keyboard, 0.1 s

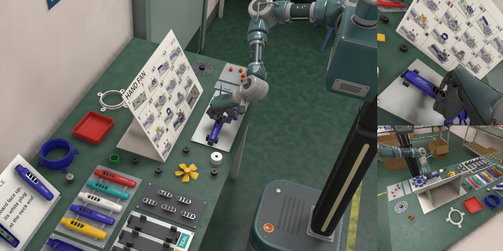R 176 1177 1168, 0 100 0, -94 0 34, 6, tips 18 32 106, 18 61 108, 7 44 64, -10 42 58, -22 40 52. Base. Camera 1963, 4 72 69, 100 -5 0

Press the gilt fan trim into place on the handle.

> z3 thumb 0 -2 0 index 0 2 0 middle 0 0 2 ring 0 0 1 little 0 0 1
